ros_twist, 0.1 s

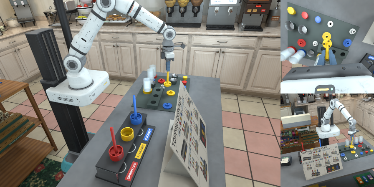R 598 201 206, 0 1 -100, 42 -91 -1, 11. Base. Camera 799 -819 690, -31 78 -54, 94 33 -6

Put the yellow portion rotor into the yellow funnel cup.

twist: {linear: {x: -0.029, y: -0.209, z: 0.098}, angular: {x: 0.02, y: -0.01, z: -0.10}}
gripper: {position: 0.007}
cmd_vel: {linear: {x: 0.000, y: 0.000}, angular: {z: 0.00}}
